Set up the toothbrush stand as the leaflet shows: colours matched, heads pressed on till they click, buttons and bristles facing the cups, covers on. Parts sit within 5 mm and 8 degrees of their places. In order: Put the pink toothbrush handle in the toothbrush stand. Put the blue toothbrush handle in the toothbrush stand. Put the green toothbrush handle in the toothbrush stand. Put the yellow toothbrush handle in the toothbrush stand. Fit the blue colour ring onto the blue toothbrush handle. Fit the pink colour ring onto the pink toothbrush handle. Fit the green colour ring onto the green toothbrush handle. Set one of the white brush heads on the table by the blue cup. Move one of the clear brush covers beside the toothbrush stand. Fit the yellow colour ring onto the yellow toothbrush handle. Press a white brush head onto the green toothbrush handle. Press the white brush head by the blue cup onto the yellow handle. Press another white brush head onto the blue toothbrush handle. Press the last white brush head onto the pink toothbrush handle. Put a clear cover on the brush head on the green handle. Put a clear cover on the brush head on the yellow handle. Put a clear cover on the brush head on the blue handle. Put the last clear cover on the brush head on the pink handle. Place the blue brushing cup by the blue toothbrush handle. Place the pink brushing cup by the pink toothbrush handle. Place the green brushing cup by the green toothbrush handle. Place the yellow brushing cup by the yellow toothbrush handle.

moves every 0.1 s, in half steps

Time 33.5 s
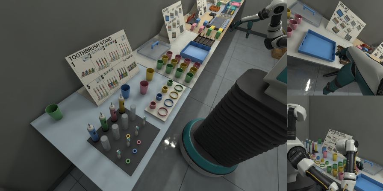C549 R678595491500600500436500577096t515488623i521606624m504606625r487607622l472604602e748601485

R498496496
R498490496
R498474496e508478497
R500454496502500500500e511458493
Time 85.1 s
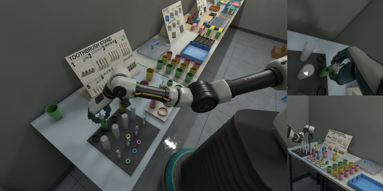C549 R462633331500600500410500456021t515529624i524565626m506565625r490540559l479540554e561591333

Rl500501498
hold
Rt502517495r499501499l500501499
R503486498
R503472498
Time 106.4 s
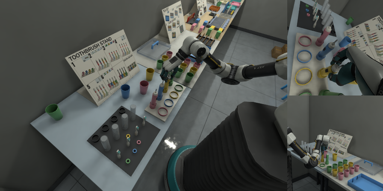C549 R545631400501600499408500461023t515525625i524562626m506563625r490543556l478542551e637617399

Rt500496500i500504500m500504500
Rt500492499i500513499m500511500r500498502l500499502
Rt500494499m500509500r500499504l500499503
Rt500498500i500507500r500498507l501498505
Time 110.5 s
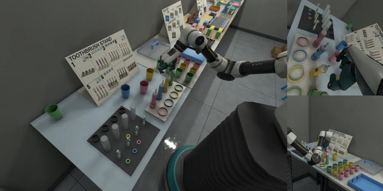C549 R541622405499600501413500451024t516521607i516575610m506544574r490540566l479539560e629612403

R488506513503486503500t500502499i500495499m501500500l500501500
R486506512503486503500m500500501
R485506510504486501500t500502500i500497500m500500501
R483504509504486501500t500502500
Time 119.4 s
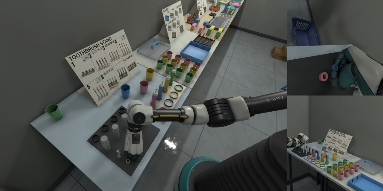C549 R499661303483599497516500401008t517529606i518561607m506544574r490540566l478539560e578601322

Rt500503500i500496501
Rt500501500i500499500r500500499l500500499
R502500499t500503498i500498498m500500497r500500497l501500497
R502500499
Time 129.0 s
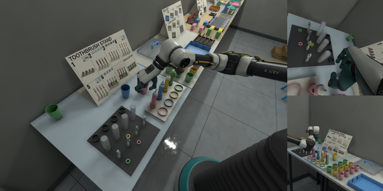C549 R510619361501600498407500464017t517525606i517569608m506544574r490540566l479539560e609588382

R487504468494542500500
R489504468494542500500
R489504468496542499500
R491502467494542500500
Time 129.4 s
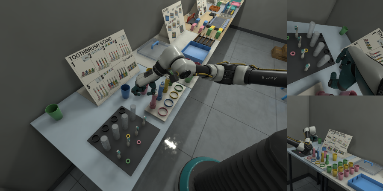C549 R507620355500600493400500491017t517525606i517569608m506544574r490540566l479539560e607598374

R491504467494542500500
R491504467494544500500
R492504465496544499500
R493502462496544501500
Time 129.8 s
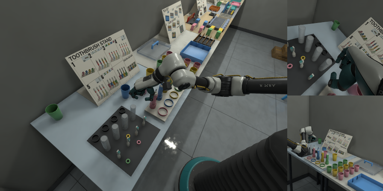C549 R505622349498599489402500519017t517525606i517569608m506544574r490540566l479539560e602608362

R493504462494542502500
R493504462495542504500
R495504462495542504500
R497504459497542503500
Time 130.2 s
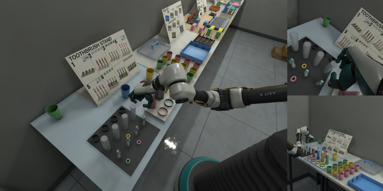C549 R503623342493599486411500545017t517525606i517569608m506544574r490540566l479539560e599615347

R497504459497542503500
R496506457495542504500
R495506456495542504500
R495506456497540503500
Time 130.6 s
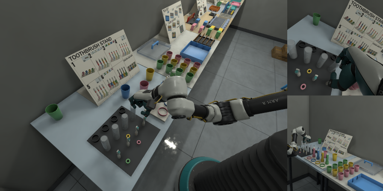C549 R502624335487598486424500565017t517525606i517569608m506544574r490540566l479539560e596619331

R497502461497534503500
R500500471499524502500
R502498485
hold
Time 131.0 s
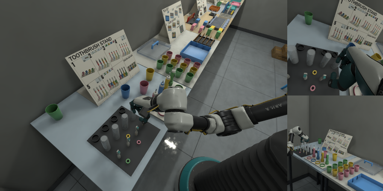C549 R501625329483598487439500579017t517525606i517569608m506544574r490540566l479539560e594619320

hold
B501498500
R501496498 B504489500
B509477500
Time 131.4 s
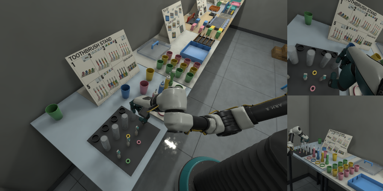C549 R501625329483598487439500579017t517525606i517569608m506544574r490540566l479539560e593619322

B513469500
B512471500
B507483500
hold
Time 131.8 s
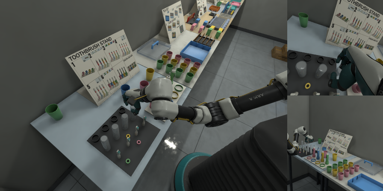C549 R491627341484598486439501579017t517525606i517569608m506544574r490540566l479539560e586619331

hold
hold
hold
hold
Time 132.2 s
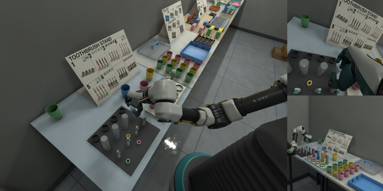C549 R494625337483598487439499579017t517525606i517569608m506544574r490540566l479539560e586619330

hold
hold
hold
hold
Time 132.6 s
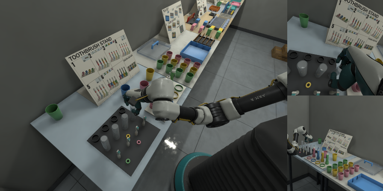C549 R493625339483598487439500579017t517525606i517569608m506544574r490540566l479539560e586619330

hold
hold
R522500504500504500500
R547502505499510502500
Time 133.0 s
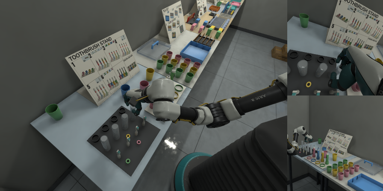C549 R493625339483598487439500579017t517525606i517569608m506544574r490540566l479539560e587619330

R580508510499518502500
R601512512499526502500
R615516515499532502500
R618518512497536505500
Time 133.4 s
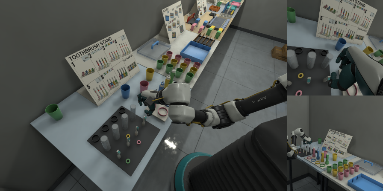C549 R508627341479597489450500586017t517525606i517569608m506544574r490540566l479539560e599627333

R612520505497534505500
R599522496497534503500
R571524479499530502500
R537524462499526502500
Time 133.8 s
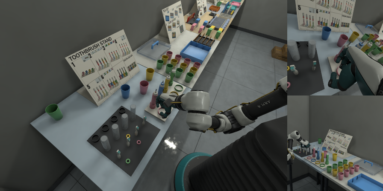C549 R528632341473596492472500596017t517525606i517569608m506544574r490540566l479539560e613633329

R489526441499528502500
R454526428499532502500
R427524421499536504500
R418526420502538506500
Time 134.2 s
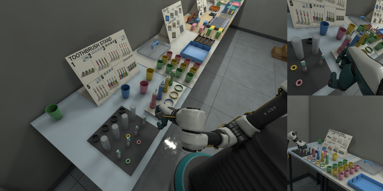C549 R522637330470595497492500600017t517525606i517569608m506544574r490540566l479539560e609630312

R418534424502536506500
R424544431500534506500
R440558444499530504500
R459568458499526504500
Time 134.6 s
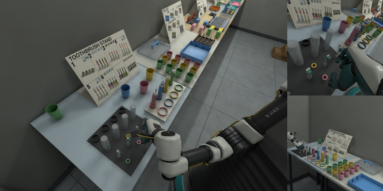C549 R509644318468595504512500599017t517525606i517569608m506544574r490540566l479539560e596621302

R478568475499518502500
R493556490499510502500
R499532498
hold
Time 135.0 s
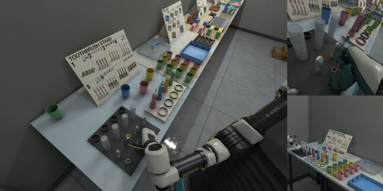C549 R504657314467594508523500597017t517525606i517569608m506544574r490540566l479539560e593619300

hold
hold
R504500499
R504506499
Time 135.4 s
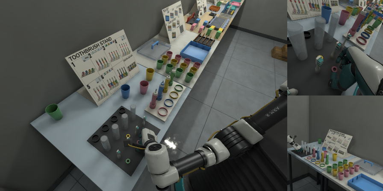C549 R504658314467594507523500597017t517525606i517569608m506544574r490540566l479539560e593619301

R504512499501500502500
R501512498
R501510498
R501506498
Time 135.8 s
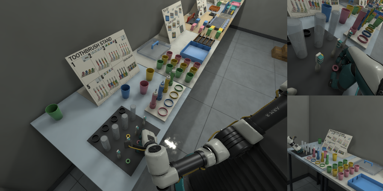C549 R504660314466594508523500597017t517525606i517569608m506544574r490540566l479539560e593619301

hold
R502500499
hold
R504500499
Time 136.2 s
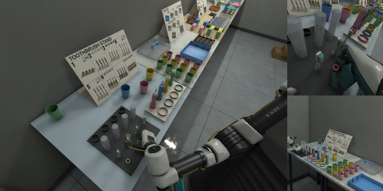C549 R504661314466594508523500597017t517525606i517569608m506544574r490540566l479539560e593619301

Rt501505500i501495500
hold
R502496499i501495500
R502498499i500495500
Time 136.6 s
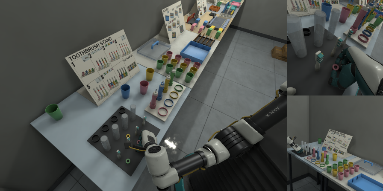C549 R504661314466594508523500597010t518529606i518564608m506544574r490540566l479539560e593619301

Rt500501500i500495500
Rt500502500i500495500
R502498499t500500499i500499499
Rt500502498i501498498m500500497r500500497l500500498
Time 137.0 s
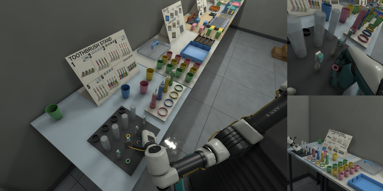C549 R504661314466594508523500597008t518529606i518561608m506544574r490540566l479539560e593619301

hold
Rt500504499i500496499m500500497r500500497l501500497
Rt500502500m500500497r500500497
Rt500501500i500497500m500500497r500500497l501500497
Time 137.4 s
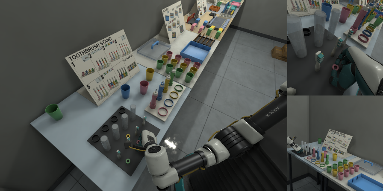C549 R504661314466594508523500597007t518531606i518561608m506544569r490540562l479539556e593619301

Rm500500497r500501498l500501498
R502496499
R502480499
R504460499
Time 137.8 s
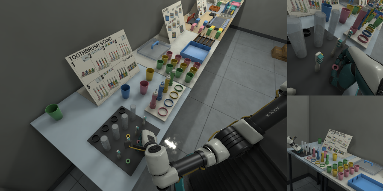C549 R504661314466594508523500597007t518531606i518561608m506544567r490540560l479540555e593619301

R508434506500498500500
R518418513500494500500
R540416536502490499500
R558424556502486499500
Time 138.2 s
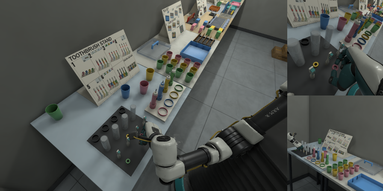C549 R507648317466594506519500598007t518531606i518561608m506544567r490540560l479540555e596621301

R554438580502486499500
R537444591500484500500
R506448600500486500500i501496498r500501500
R485452600502486499500t500503499i501495498r500501499l500501499
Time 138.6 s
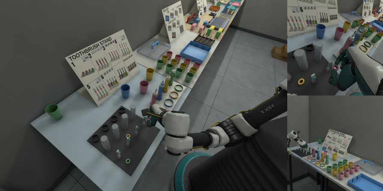C549 R514636335466594503509500600007t518531606i518561608m506544567r490541560l479540555e600627314

R474460584502490499500
R477468563502492499500t499502499i500496498
R487480533500496500500
Ri501496498m500500501r500500501l500499501
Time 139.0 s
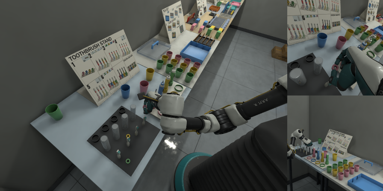C549 R510632346466594501504500600006t518531606i518561608m506544567r490541560l479541554e595625326

hold
hold
hold
B499504500
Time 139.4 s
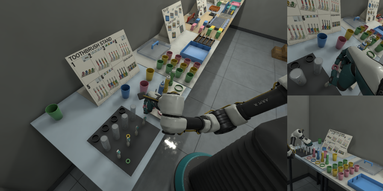C549 R510632346466594501504500600006t518531606i518561608m506544568r490541560l478540555e595625326

B495513500
B490525500
B487532500
B488529500
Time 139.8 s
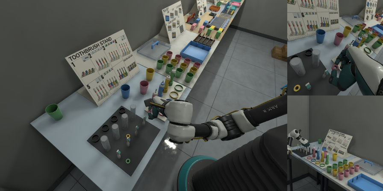C549 R517631337466594502504500600006t518531606i518561608m506544568r490541560l478540555e601625319

B493518500
hold
hold
hold
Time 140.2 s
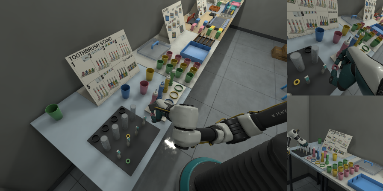C549 R518632336466594502504500600006t518531606i518561608m506544568r490541560l478540555e604625316

hold
hold
R508490491
hold
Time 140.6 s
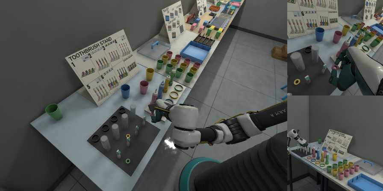C549 R519631335466594502504500600006t518531606i518561608m506544568r490541560l478540555e604625315

hold
hold
hold
hold
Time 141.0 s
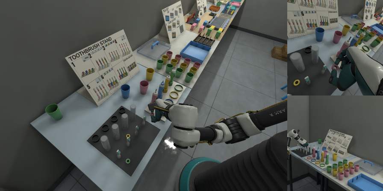C549 R518631336466594502504500600006t518531606i518561608m506544568r490541560l478540555e604625316

R506484515500498500500
R509472537500494500500
R513454565500488500500
R516444585500484500500
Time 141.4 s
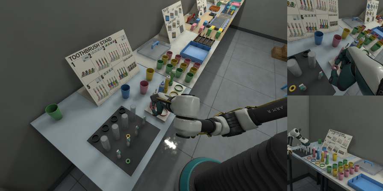C549 R519626343466594500499500600006t518531606i518561608m506544568r490541560l478540555e604625323

R520438596500482500500
R521438600500482500500
R521448594500482500500
R518462582500486500500
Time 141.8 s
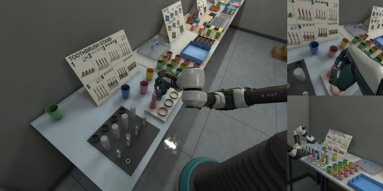C549 R523617362466594496488500599006t518531606i518561608m506544568r490541560l478540555e607617351

R514488554500490500500
R508510527
R504514507
R500506500
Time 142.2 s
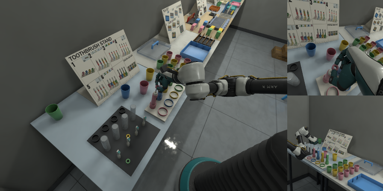C549 R524618367466594495484500599006t518531606i518561608m506544568r490541560l478540555e613610367

hold
hold
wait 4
R499498498
hold
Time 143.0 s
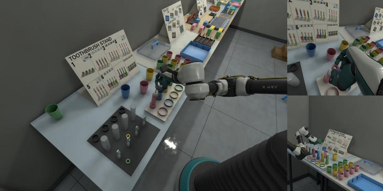C549 R524618368466594495485500599006t518531606i518561608m506544568r490541560l478540555e613610367

hold
R501496498
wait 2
R501500498500498500500
R501504498
R501508498
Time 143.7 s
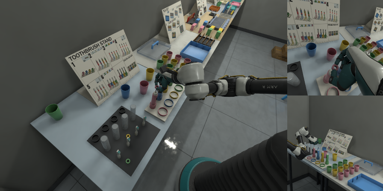C549 R524619368466594494484500599006t518531606i518561608m506544568r490541560l478540555e613610367

R501508498
R501510498
R501510498
R501512498
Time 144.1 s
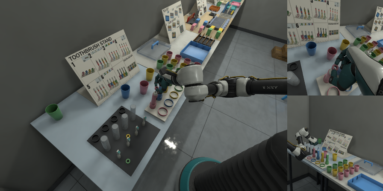C549 R524621368466594494484500599006t518531606i518561608m506544568r490541560l478540555e614611367

R501510498
R501510498
R501510498
R501510498
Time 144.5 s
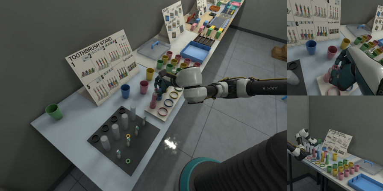C549 R524624367466594494484500599006t518531606i518561608m506544568r490541560l478540555e615612366

R502510499
R502510499
R501510498
R501510498
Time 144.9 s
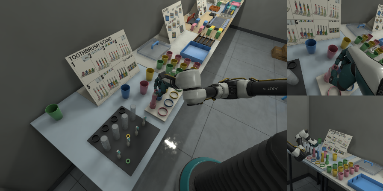C549 R524626368466594494484500599006t518531606i518561608m506544568r490541560l478540555e616613365

R501508498
hold
R499500498
hold
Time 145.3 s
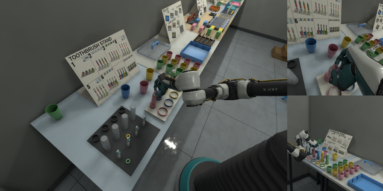C549 R524628368466594494484500599006t518531606i518561608m506544568r490541560l478540555e617613365

hold
R501496498t500501500
Ri500498499
Rt500499500i500501500
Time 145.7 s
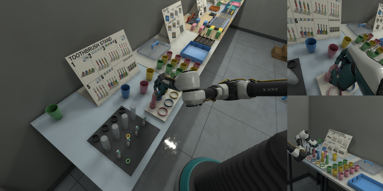C549 R524628368466594494484500599007t518531607i518561608m506544568r490541560l478540555e617614365

Rt500498500i500502500
Rt500496500i500504500
hold
Rt500499500i500503500m500500501r500500501l500500501
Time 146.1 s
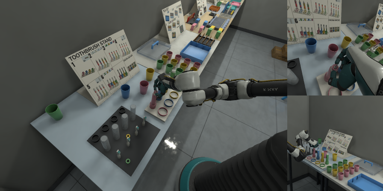C549 R524628367466594494484500599011t518528607i518565608m506544568r490541560l478540555e617614365

Rm500500504r500500502l500500502
Rt499500499i499501499m500500505l501499503
R501486498t499497499i499503499r500500502
R501470498t499497500m500500502r500500502l500500502
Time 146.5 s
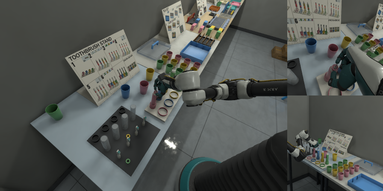C549 R524627367466594494484500599015t517526606i517568607m506544573r490541563l479539558e617613365

R501452496m500500501l500500502
R500442492500498500500r500500502
R490448474500496500500m500500501
R479464448501494498500r500499501
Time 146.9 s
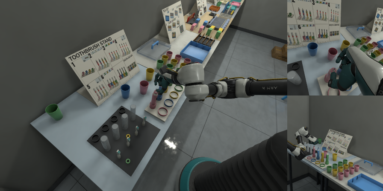C549 R523618366466594494483500598017t517524607i517569607m506544574r490541565l479539559e612611365

R468488418501492496500
R460502397503490495500r500499501
R455512388503488495500
R455518388503486495500
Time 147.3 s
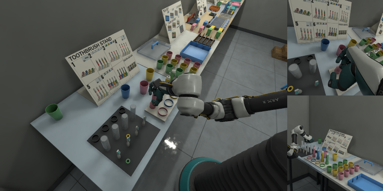C549 R516618349469595493477500597017t517524607i517569607m506543574r491540566l479539560e601620338

R458522391503486495500
R459524393503484495500
R458522391502484493500
R458522391502484493500
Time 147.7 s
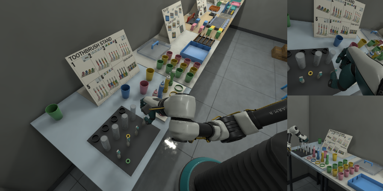C549 R507623327475597491466500594017t517524607i517569607m506543574r491540566l479539560e596620315

R458524391501486496500
R458530391501486496500
R460538397503486495500
R463548402503484495500
